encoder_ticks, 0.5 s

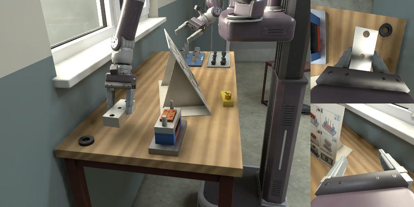R joints 51 35 44 117 -84 -65 143, 350 -222 200, 68 59 -44, 73 -62 30, 94. L joints 27 65 5 89 -59 20 -64, 456 463 81, 3 34 -94, 100 -6 1, 58. Torso joints 839. Base. Camera 104 1225 471, 26 -87 -41, -96 -26 -6
2626,2442,2551,3376,1091,1313,3680,94,2356,2784,2108,3059,1373,2273,1320,58,839,0,0,2048

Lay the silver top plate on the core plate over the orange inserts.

2626,2446,2557,3367,1091,1313,3679,94,2450,2527,2252,3242,1112,2233,1526,47,842,0,0,2048
